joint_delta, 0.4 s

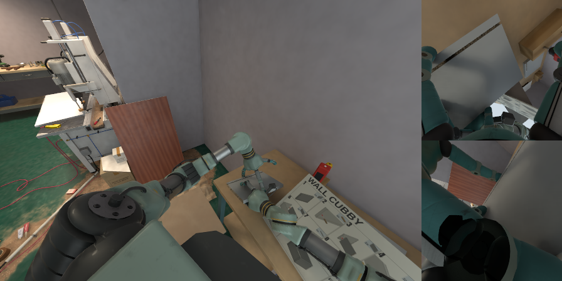R joints 52 14 -93 88 12 -22 -121, 497 182 895, 39 82 -41, -21 -35 -91, 7, tips 0 -18 145, 5 8 142, -5 7 143. L joints 43 23 -30 79 96 -104 -142, 590 132 921, 15 -52 -84, 90 -27 33, 142, tips 0 103 132, 80 -53 138, -80 -56 136. Torso joints 464. Base. Head 39 39. Camera 94 55 1511, 60 49 -63, 63 -78 0

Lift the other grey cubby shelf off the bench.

R508502494498507502500540t500541467i465475455m536474452 L501503497502504492500500t500500500i478496506m526495505
